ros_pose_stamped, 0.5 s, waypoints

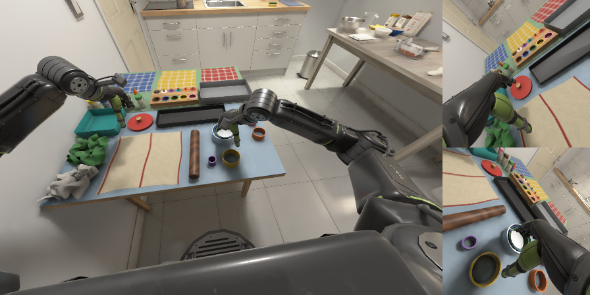R 479 -93 92, 0 1 -100, 89 45 0, 94, tips 15 -8 124, 21 101 125, 4 102 126, -12 102 122, -28 100 105. L 582 282 153, -1 0 -100, -100 0 1, 96, tips 15 12 123, 21 -106 124, 4 -106 125, -13 -107 122, -28 -104 102. Base. Camera 97 -10 518, 60 -9 -79, -14 -99 0
right_pose: {position: {x: 0.4790, y: -0.0935, z: 0.0917}, orientation: {x: -0.523, y: -0.853, z: -0.003, w: 0.002}}
right_gripper: {position: 0.0944}
right_thumb: {thumb_x: 0.0149, thumb_y: -0.0077, thumb_z: 0.1240}
right_index: {index_x: 0.0214, index_y: 0.1014, index_z: 0.1253}
right_middle: {middle_x: 0.0037, middle_y: 0.1019, middle_z: 0.1256}
right_ring: {ring_x: -0.0122, ring_y: 0.1019, ring_z: 0.1215}
right_little: {little_x: -0.0279, little_y: 0.0995, little_z: 0.1049}
left_pose: {position: {x: 0.5823, y: 0.2817, z: 0.1530}, orientation: {x: 0.707, y: -0.708, z: -0.002, w: 0.004}}
left_gripper: {position: 0.0960}
left_thumb: {thumb_x: 0.0151, thumb_y: 0.0120, thumb_z: 0.1231}
left_index: {index_x: 0.0211, index_y: -0.1057, index_z: 0.1242}
left_middle: {middle_x: 0.0040, middle_y: -0.1062, middle_z: 0.1253}
left_ring: {ring_x: -0.0125, ring_y: -0.1069, ring_z: 0.1215}
left_little: {little_x: -0.0281, little_y: -0.1044, little_z: 0.1022}
base: {forward: 0.0000, left: 0.0000, turn_left: 0.000}

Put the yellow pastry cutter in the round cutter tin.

right_pose: {position: {x: 0.4230, y: -0.0919, z: 0.0844}, orientation: {x: -0.552, y: -0.834, z: 0.000, w: 0.005}}
right_gripper: {position: 0.0945}
right_thumb: {thumb_x: 0.0142, thumb_y: -0.0085, thumb_z: 0.1240}
right_middle: {middle_x: 0.0037, middle_y: 0.1017, middle_z: 0.1256}
right_ring: {ring_x: -0.0122, ring_y: 0.1020, ring_z: 0.1215}
right_little: {little_x: -0.0283, little_y: 0.1010, little_z: 0.1041}
left_pose: {position: {x: 0.5824, y: 0.2816, z: 0.1530}, orientation: {x: 0.707, y: -0.708, z: -0.002, w: 0.003}}
base: {forward: 0.0000, left: 0.0002, turn_left: 0.000}
